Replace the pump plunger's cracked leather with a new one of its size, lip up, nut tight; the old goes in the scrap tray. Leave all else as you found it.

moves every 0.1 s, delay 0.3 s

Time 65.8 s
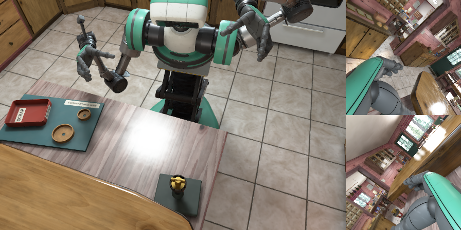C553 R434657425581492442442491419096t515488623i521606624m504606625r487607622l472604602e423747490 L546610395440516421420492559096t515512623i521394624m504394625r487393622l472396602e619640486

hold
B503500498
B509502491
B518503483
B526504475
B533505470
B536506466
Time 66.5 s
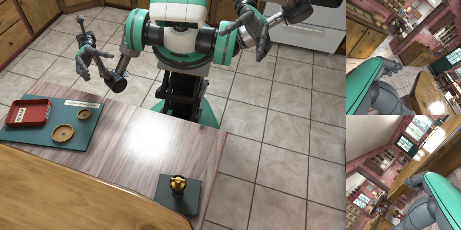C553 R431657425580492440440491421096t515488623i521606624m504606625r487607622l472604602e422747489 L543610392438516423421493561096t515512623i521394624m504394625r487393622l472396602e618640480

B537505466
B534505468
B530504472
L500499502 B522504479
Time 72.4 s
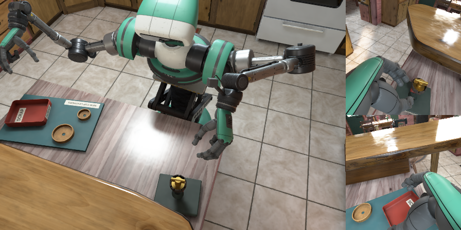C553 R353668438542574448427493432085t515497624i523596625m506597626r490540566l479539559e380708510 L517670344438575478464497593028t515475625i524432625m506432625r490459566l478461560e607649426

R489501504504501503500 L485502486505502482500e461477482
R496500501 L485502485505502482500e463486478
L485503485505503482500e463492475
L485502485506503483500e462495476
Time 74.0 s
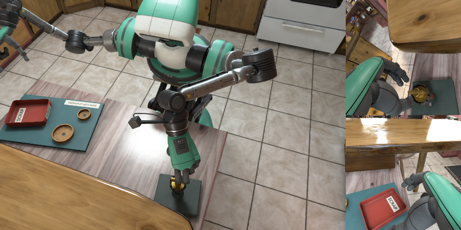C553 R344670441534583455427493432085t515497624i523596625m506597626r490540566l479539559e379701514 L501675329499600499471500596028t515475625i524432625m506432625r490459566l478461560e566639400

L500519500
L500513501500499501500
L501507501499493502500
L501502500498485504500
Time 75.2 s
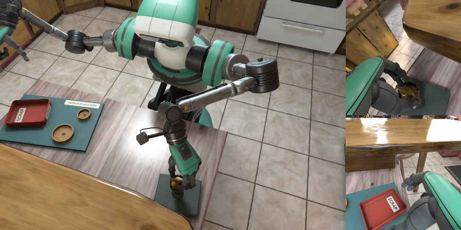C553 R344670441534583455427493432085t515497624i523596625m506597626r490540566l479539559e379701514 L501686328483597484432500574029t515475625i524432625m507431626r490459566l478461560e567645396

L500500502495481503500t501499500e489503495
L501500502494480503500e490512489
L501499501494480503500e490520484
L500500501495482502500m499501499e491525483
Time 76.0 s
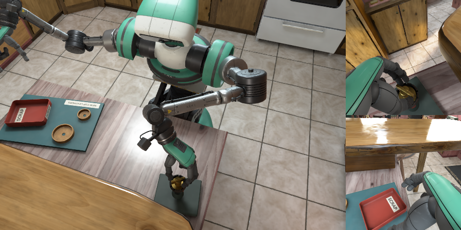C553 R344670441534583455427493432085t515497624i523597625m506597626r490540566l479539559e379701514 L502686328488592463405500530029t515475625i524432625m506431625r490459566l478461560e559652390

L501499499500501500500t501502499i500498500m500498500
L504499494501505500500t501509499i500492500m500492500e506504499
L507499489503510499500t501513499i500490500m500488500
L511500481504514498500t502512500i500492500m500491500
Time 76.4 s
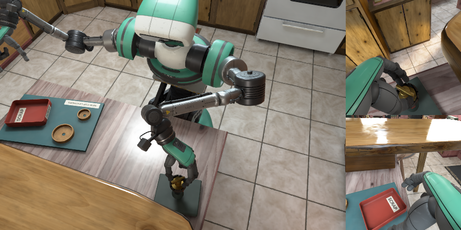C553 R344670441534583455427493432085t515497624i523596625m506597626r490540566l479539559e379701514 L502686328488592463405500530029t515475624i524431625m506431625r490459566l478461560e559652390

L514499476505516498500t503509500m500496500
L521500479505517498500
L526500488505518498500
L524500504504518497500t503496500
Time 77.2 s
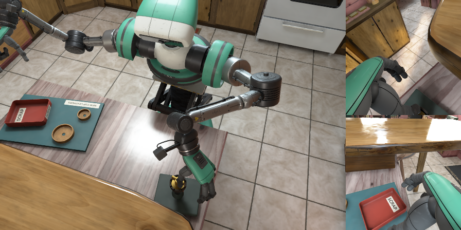C553 R344670441534583455427494432085t515497624i523597625m506597626r490540566l479539559e379701514 L514686321482596480426500567053t523489624i524421625m506420625r490459566l478461560e575655393

L464500496503517495500t495501501e476498491
L470500480503515496500t498503500
L483500470502512497500
L502500469501507498500t504504500
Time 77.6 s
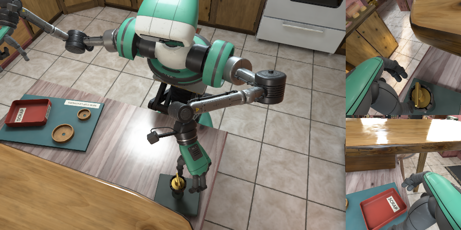C553 R344670441534583455427493432085t515497624i523596625m506597626r490540566l479539559e379701514 L505685327486598490445500584046t512482624i524421625m506420625r490459566l478461560e573654392

R502499499 L517500475500504499500t506501500
R509499494500499501500 L528500490t506497500
R519500487500498501500 L531499505t504494500
R529501480501497500500e500505493 L524499520t500493500
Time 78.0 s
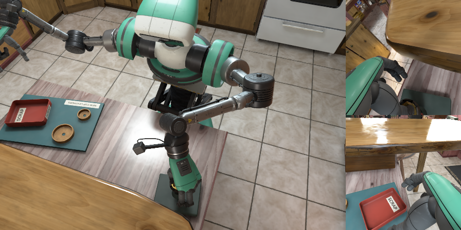C553 R344670441534583455427494432085t515497624i523596625m506597626r490540566l479539559e379701514 L503686316488599495456499590056t513491624i524421625m506420625r490459566l479461560e567655390

R535501477501497500500 L512500530t496495500
R537500475501497500500 L492500530t495499500
R537501475501497500500 L477499522t495502500e492497498
R536501474500496500500 L469499505e478498492
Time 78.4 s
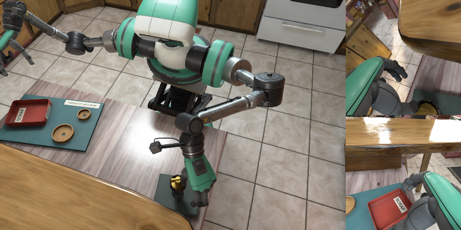C553 R354670433535583457429494430085t515497624i523597625m506597626r490540566l479539559e379703511 L512685322488599494456500590047t519482624i524421625m506420625r490459566l479461560e577656393

R536502474500496500500 L471500489t499504501e472497491
R537501474501496500500 L482500476t501505501e474499492
R537500474501497500500 L497499470t504505501
R537501474500497499500e498497480 L515500473
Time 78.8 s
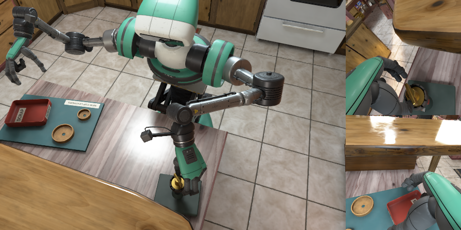C553 R370671423536584460433494426085t515497624i523597625m506597626r490540566l479539559e379701510 L502685325488599494456500590047t511483624i524421625m506420625r490459566l479461560e571655391

R538501473500497499500e499501473 L526500483t505498500
R538501473501496500500 L531500500t504495500
R538501474501496500500 L528500516t501493500
R538500474500497500500 L515499527t498494499
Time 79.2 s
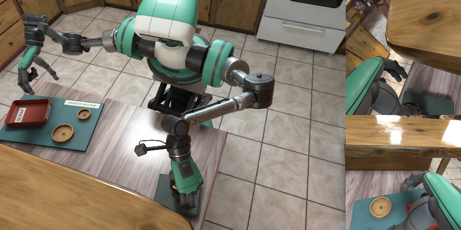C553 R385672412538585463436495424085t515497624i523597625m506597626r490540566l479539559e378699503 L505685315488599495457500590056t516492625i524421625m506420625r490459566l479461560e568655390

R538501475500497500500 L499499532t496497499
R537501475501496500500 L482499525t495500499
R536502475501496500500 L471499512t496503500
R536501474501497500500 L470500493t498505500
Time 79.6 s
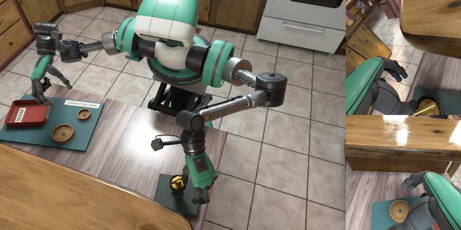C553 R400672401540585466440496420085t515497624i523597625m506597626r490540566l479539559e378698489 L511685324488599494456500590045t518481624i524421625m506420625r490459566l479461560e578656393

R537502474500497500500e512499464 L477500479t500506501
R537501474500497500500 L493500471t502507501
R537502474501497500500 L508500471t504503501
R537501474501497500500 L523499480t505500501
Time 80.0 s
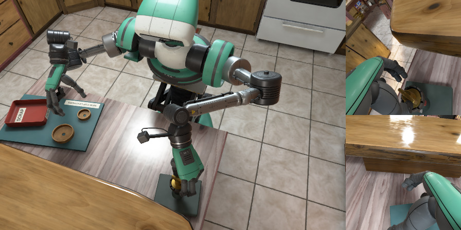C553 R415673390541586469444497417085t515497624i523597625m506597626r490540566l479539559e382697474 L501685323488599495456500590049t511485624i524421625m506420625r490459566l479461560e569653391

R538501474501496500500 L531500494t505496500
R538501474500496500500 L529499511t502493500e530507507
R538501475500497500500 L520499525t498493500
R532501479500498500500 L503499531t496495500
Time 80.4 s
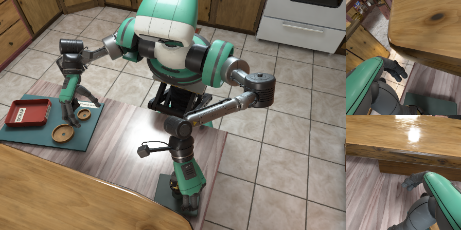C553 R430674379542586473448499415085t515497624i523597625m506597626r490540566l479539559e388695461 L507685315488599495457500590056t519492625i524421625m506420625r490459566l479461560e570655391

R524500484500498500500 L487499529t496499500
R512500491 L474499515t498501500
R504500497 L469500500
L475500483
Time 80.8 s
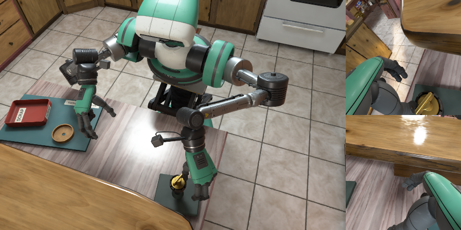C553 R444674370543587475451499413085t515497624i523597625m506597626r490540566l479539559e395692452 L510685325488599494456500590048t516484625i524421625m506420625r490459566l479461560e577655393

L486499473
L505500471t500501500
L519500477
L529499491e520508502
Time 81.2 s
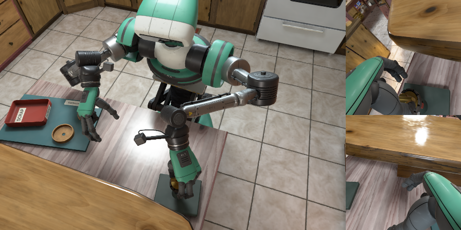C553 R444675369543587475451499413085t515497624i523597625m506597626r490540566l479539559e395692451 L500685321488599495456500590050t515485625i524421625m506420625r490459566l479461560e567653391

Re502502498 L530498506
L521499521500501500500
L507499529500502500500
L489498527501506498500
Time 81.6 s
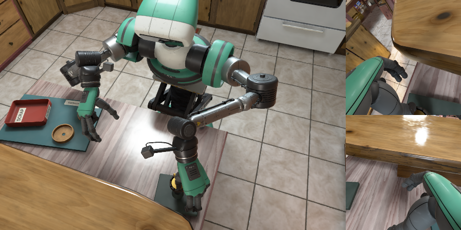C553 R444674369543587475451499413085t515497624i523597625m506597626r490540566l479539559e396692451 L509685316488599494456500590050t515486625i524421625m506420625r490459566l479461560e572656391

L475499518501509497500
L469500504502513496500
L472500493502516495500
L479500488502518495500
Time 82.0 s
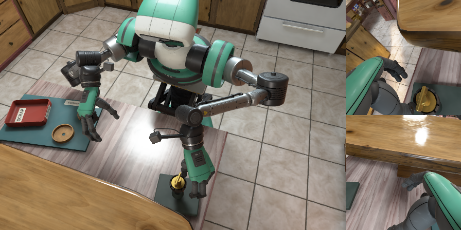C553 R445674369543587475451499413085t515497624i523597625m506597626r490540566l479539559e396693450 L507684326490599496463500593050t515486625i524421625m506420625r490459566l479461560e576655393

L486500490501517495500
L493499494500511497500
hold
hold
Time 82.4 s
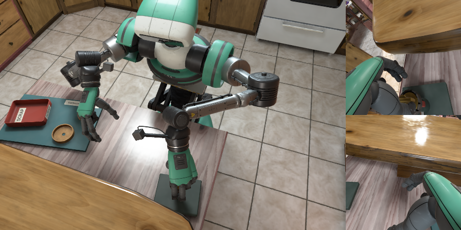C553 R444675369543587475451499413085t515497624i523597625m506597626r490540566l479539559e396693450 L498685323497600500486500599050t515486625i524421625m506420625r490459566l479461560e569654391

hold
L502501508t500497500i500503500m500502500
L504501516t500491500i500508500m500508500
L509501518500500499500t500488500i500512500m500512500
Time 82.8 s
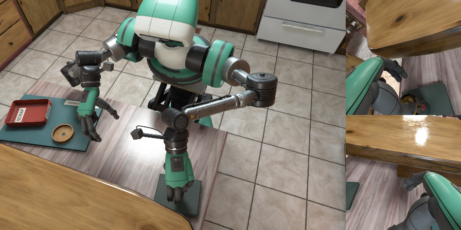C553 R444674369543587475451499413085t515497624i523597625m506597626r490540566l479539559e396693450 L497685322498600500490500599050t515486625i524421625m506420625r490459566l479461560e568654391

L512500514501500498500t500488500i500512500m500512500
L509501508501500498500t500489500i500512500m500512500
Lt500493500i500506500m500505500
Li500505500m500505500
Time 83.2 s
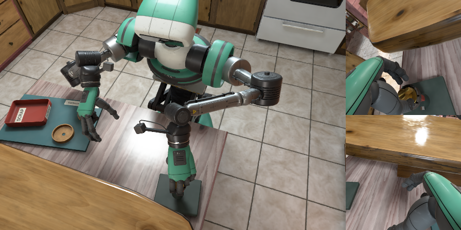C553 R444674369543587475451499413085t515497624i523597625m506597626r490540566l479539559e396693450 L501685328499600500490500599028t515475625i524432626m506432625r490459566l479461560e574654392

Lt500499499i500502499m500501499
Lt501491497i499506498m500504498r500500499l500500499
Lt502483494i498509497m500508497r500500497l501500497
Lt502479492i498511496m500510496
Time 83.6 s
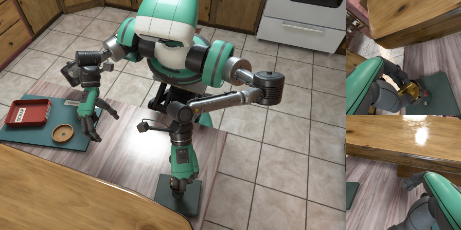C553 R444675369543587475451499413085t515497624i523597625m506597626r490540566l479539559e396693450 L502685329500600500489500599016t515469625i524439626m506438625r490459566l479461560e574654392

Li498511496r500500497l501499497
Lt502480493i498512496m499510496r500500497l501500497
Lr500500497l500500498
Lr500500497l500500498
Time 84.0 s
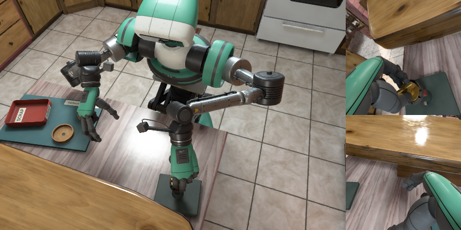C553 R444675369543587475451499413085t515497624i523597625m506597626r490540566l479539559e396693450 L501686329500600500490500599012t515466624i524440625m507438625r490460563l479461557e574654392

L500498501i498511496r500500497l500500498
Lt502484495i499509497m500508497l500499498
Lt501488496i499507497m500506497r500499497l500499498
Li499507498
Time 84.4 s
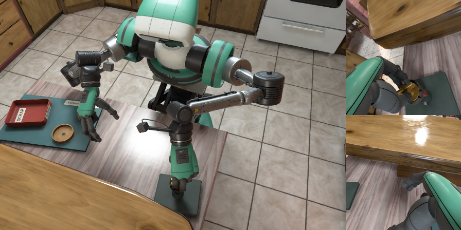C553 R444675369543587475451499413085t515497624i523597625m506597626r490540566l479539559e396693450 L501685329500600500490500599012t515467624i523440625m506439625r490460559l479460554e574654392

Lm500506498l500499499
Rt500505500i500495500m500496500 L500497501r499499499l500499499
L500494501
Rt500505500i500495500m500496500 L501488502
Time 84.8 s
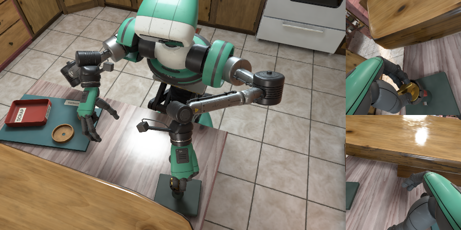C553 R444675369543587475451499413085t515497624i523597625m506597626r490540566l479539559e396693450 L501685329500600500490500599013t515467624i524440625m506438625r491459557l479459552e574654393

Rt500504500i500495500m500495500 L502483504500500501500m500507497r500498499
R506499496t500504500m500495500 L506483512499500505500t502486496i498509497m500508497e512502504
R515499488t499500500i500499500m500500499 L512489524499500510500
R528498478t500507500i500496500m500497499r500500499 L517494531499500513500t502485495m500508496
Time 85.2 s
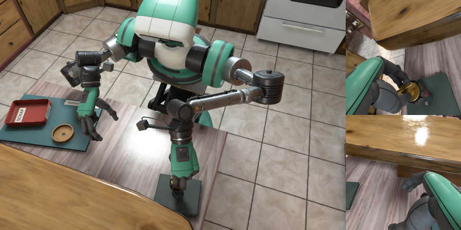C553 R444675369543587475451499413073t515503624i523590625m506592626r490540566l479539559e396693450 L502681329499600500490500599013t515467624i524440625m506438625r490458556l478458551e574653393

R538497471t500501500i500499500m500498500r500500501 L519496534498500514500t502483494m499508496
R543497467500500500500t500506500i500497500m500496500r500500499 L518496536498500514500i499509497
R543498465t500498500i500501500m500500501r500500501 L517497536499500514500
R543497465e535477480 L517497536499500515500
